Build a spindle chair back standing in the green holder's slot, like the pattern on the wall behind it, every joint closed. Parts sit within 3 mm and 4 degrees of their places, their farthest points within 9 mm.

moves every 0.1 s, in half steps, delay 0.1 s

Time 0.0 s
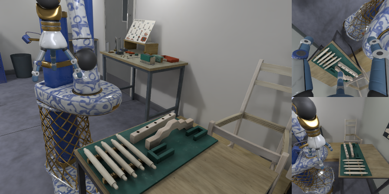C523 R421552418500600500549500587142t500418647i571541647m429541647e414472497

hold
R500496500
R500484500e500484500
R500468500e500466500
R500456500e500456500
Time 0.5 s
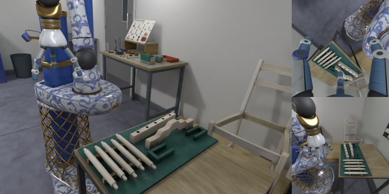C523 R421550418500600500549500587142t500418647i571541647m429541647e413471497

R500448500e498456501
R500448500e498456501
R500452500e500456500
R500456500e500456500
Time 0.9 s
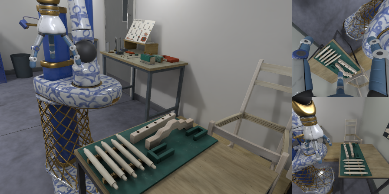C523 R421539418500600500549500587142t500418647i571541647m429541647e413462497

R500456500e500456500
R500456500e500456500
R500458500e502456499
R500460500e502456499
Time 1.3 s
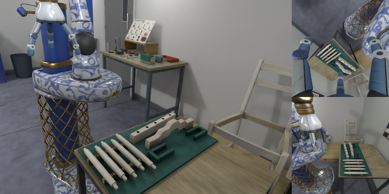C523 R421530418500600500549500587142t500418647i571541647m429541647e413453497

R500466500e503456498
R500480500e502468496
hold
hold
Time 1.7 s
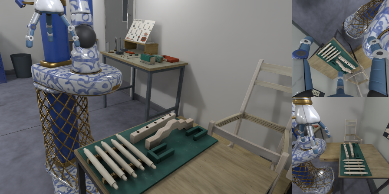C523 R421524418500600500549500587142t500418647i571541647m429541647e414444497

hold
hold
hold
B500502496
B501510483
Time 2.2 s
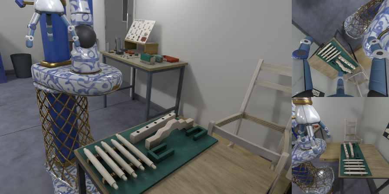C523 R421524418500600500549500587142t500418647i571541647m429541647e414444497

B502520466
B503530450
B504536439
B505539434
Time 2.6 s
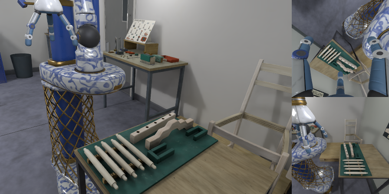C523 R417524425500600500559500581142t500418647i571541647m429541647e418444503

B505538435
B504534441
B503528452
B502519468
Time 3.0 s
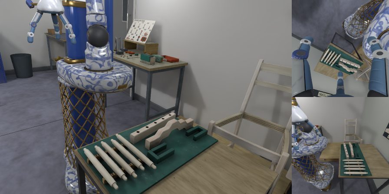C523 R413524438500600500572500569142t500418647i571541647m429541647e428444514

hold
hold
hold
hold
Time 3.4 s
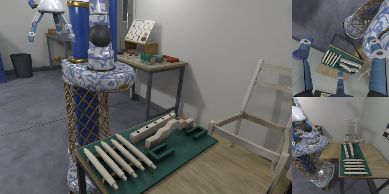C523 R413524440500600500575500566142t500418647i571541647m429541647e432444517

hold
hold
hold
hold
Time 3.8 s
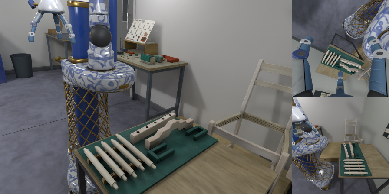C523 R413524440500600500575500566142t500418647i571541647m429541647e432444517

R514508499500492500500t500503500i498499500m502499500
R530518497502484499500t500508500i493496500m507496500
R549530499502478499500t500512500i490494500m510494500
R564540500504472499500t500511500i491495500m509495500
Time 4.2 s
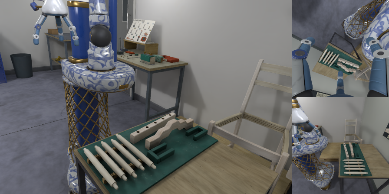C523 R419528440500600501568499573132t500426647i564537647m436537647e432444517

R578548502502468499500t500508500i491495500m509495500
R588554505502466499500t500506500i491495500m509495500
R591558512500464500500t500505500i491495500m509495500
R593560515499462498500t500505500i492495500m508495500
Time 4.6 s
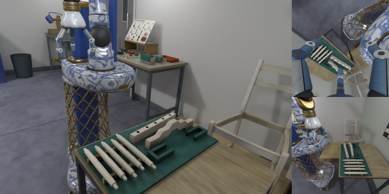C523 R434537441499600503551498586111t500435647i554531647m446531647e433444514

R595560517499462498500t500506500i497498500m503498500
R595562517499462498500t500507500i497498500m503498500
R595562517498462497500t500501500i495497500m505497500
R595560517498464497500t500509500i482490498m518490498
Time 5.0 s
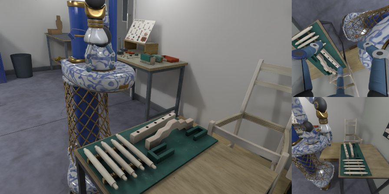C523 R454551444498600502525498597098t500442647i549528647m451528647e436443509

R593558518499464498500t500501500i499500500m501500500
R592556517499462498500t500506500i496498500m504498500
R592556517499462496500t500499499i509505500m491505500
R593554515499462496500
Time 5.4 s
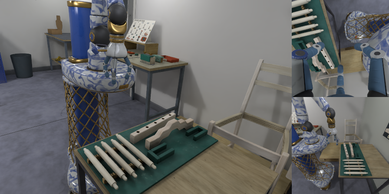C523 R474563447498600501497499600084t500447647i542524647m458524647e447443500

R596554516498462497500t500498500
R596554516498462497500
R596552516499464496500
R598552515500464497500
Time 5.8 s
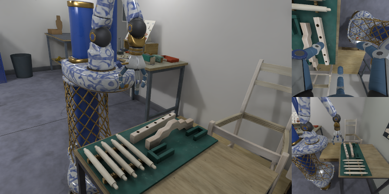C523 R494575451499600500470500595094t500445647i547527646m452527646e462447491

R601554515499462498500e570536461
R601554515499462498500e563542454
R600556514499464496500e559548449
R596558512500466497500e559554452
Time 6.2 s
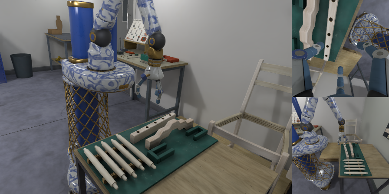C523 R515586454499600500445500584094t500445647i548527646m452528646e477455482

R582556507500470497500e552554456
R561550502500472497500e540548460
R535538497500480497500e525536467
R516528495502488499500e514526475
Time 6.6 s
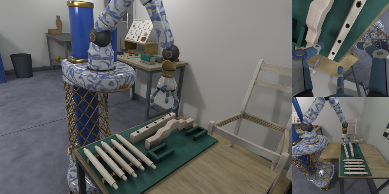C523 R530597455499600500428500570094t500445647i548527646m452528646e488466473

R506516495500494500500e505514486
hold
hold
hold
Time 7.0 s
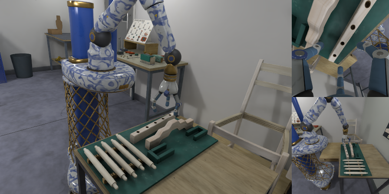C523 R531600454499600500426499567094t500445647i548527646m452528646e490470470

Rt500522500i503501500m498501500
Rt500518501
Rt500518501i502501500m498501500
Rt500516500
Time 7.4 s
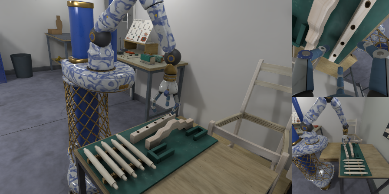C523 R531600454499600500426500567085t500462648i550528646m451528646e490470470

Rt500517499
hold
Rt500507499
hold
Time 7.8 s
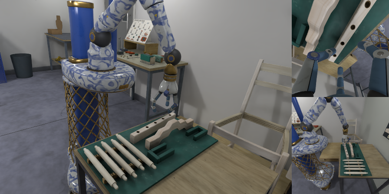C523 R531600454499600500426500567074t500479647i550528646m450529646e490470470

hold
R502506496
R503514490499500498500
R503524490
R501530492
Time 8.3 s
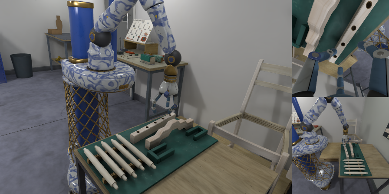C523 R532602453500600500426500567073t500481647i550528646m450529646e491471469

R501534494
R500534497
R500534500
R501530502
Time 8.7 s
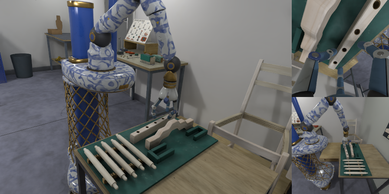C523 R532609452500600500426500567073t500481647i550528646m450529646e494476467

R501520502
R500512500
hold
R499502498
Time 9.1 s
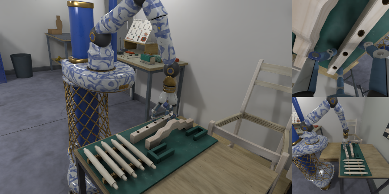C523 R532614452500600500426500567073t500481647i550528646m450529646e497479466

hold
hold
Rt500509500i491495500m509495500
Rt500517495i487493500m512493500
Rt500518494i489494500
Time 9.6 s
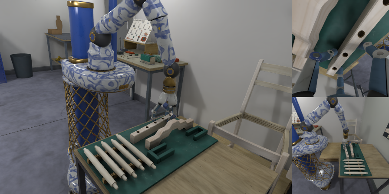C523 R532614452500600499426500567065t500485647i546527646m454527646e497479466

Rt500521490i487492500m510494500
Rt500521489i487488499m512489499
Rt500521488i488485498m512485499
Rt500522486i490480497m510479497
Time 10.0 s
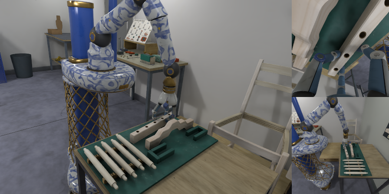C523 R532614452500600499426500567054t500492646i539528647m460529647e497479466

Ri490479497m510479497
Rm510479497
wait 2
R500488500
R500472500
R506450498501500502500
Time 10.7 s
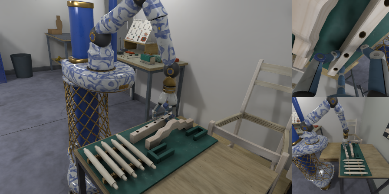C523 R532613452500600499426500567053t500492646i539527647m460528647e496479466

R512430496502502506500
R523412483503504510500
R531404472503504510500
R540412460504504509500
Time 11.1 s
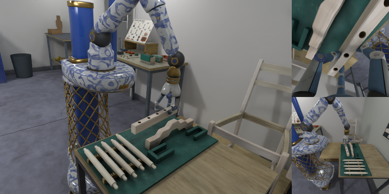C523 R534599450497600501427497568053t500492646i539527647m460528647e491472467

R549428452506506511500
R557450443506504511500
R562472436506504511500
R561498435506504508500
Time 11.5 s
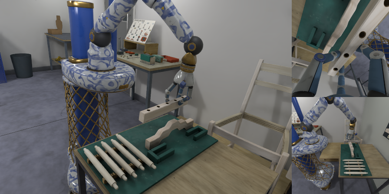C523 R544584441490599505430489570053t500492646i539527647m460528647e491474465

R560522436506504508500
R551546445506504505500
R544564455506504505500
R532572466505506504500
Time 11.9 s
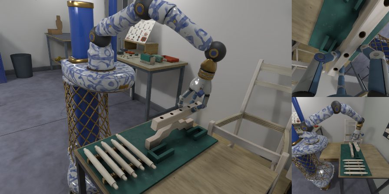C523 R556587428484598511433481572053t500492646i539527647m460528647e501494457

R522572476504504502500
R512556486501504502500
R505536494501502502500
R503516498
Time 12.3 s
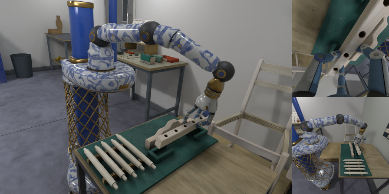C523 R561601423482597516436476573053t500492646i539527647m460528647e507516455

hold
R500500500
hold
R500498500498502501500
